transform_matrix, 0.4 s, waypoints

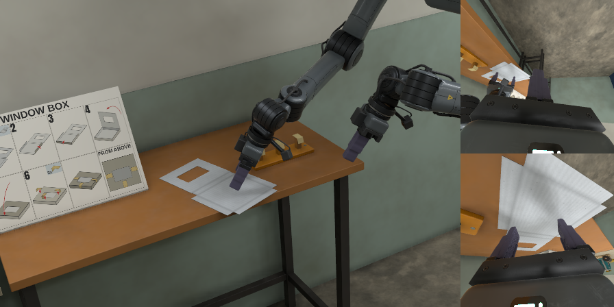R 632 -238 836, 36 -31 -88, 65 76 0, 80. L 457 22 946, 47 -25 -85, 47 88 0, 0. Base. Camera 1373 1165 1709, -41 -79 -45, -86 50 -9
right matrix: -0.663 0.654 0.364 0.632 0.575 0.756 -0.312 -0.238 -0.479 0.002 -0.878 0.836; gripper: 0.080
left matrix: -0.745 0.474 0.469 0.457 0.403 0.880 -0.250 0.022 -0.532 0.002 -0.847 0.946; gripper: 0.000
base: 0.000 0.000 0.000

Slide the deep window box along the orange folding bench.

right matrix: -0.524 0.800 0.292 0.637 0.700 0.600 -0.387 -0.238 -0.485 0.002 -0.875 0.817
left matrix: -0.745 0.474 0.469 0.456 0.403 0.880 -0.251 0.022 -0.532 0.002 -0.847 0.946; gripper: 0.001
